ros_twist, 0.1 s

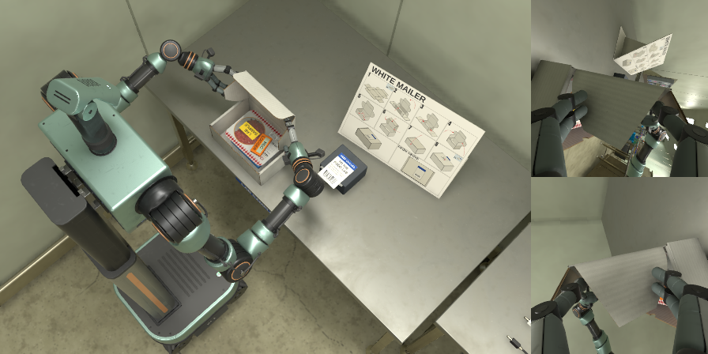R 541 -128 1014, 41 81 -42, -23 -35 -91, 90, tips 0 -54 146, 12 52 147, -12 54 146. L 539 132 1014, 42 -80 -42, 24 -34 91, 90, tips 0 54 145, 12 -52 147, -12 -54 147. Base. Camera -47 -759 2672, 24 32 -92, 74 -67 -4

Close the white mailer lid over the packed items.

right_twist: {linear: {x: -0.005, y: -0.035, z: -0.001}, angular: {x: 1.02, y: -0.07, z: 0.33}}
right_gripper: {position: 0.089}
right_thumb: {thumb_x: 0.000, thumb_y: 0.000, thumb_z: 0.000}
right_index: {index_x: 0.000, index_y: 0.000, index_z: 0.000}
right_middle: {middle_x: 0.000, middle_y: 0.000, middle_z: 0.000}
left_twist: {linear: {x: -0.013, y: 0.035, z: 0.002}, angular: {x: -1.07, y: -0.10, z: -0.24}}
left_gripper: {position: 0.089}
left_thumb: {thumb_x: 0.000, thumb_y: 0.000, thumb_z: 0.000}
left_index: {index_x: 0.000, index_y: 0.000, index_z: 0.000}
left_middle: {middle_x: 0.000, middle_y: 0.000, middle_z: 0.000}
cmd_vel: {linear: {x: 0.000, y: 0.000}, angular: {z: 0.00}}
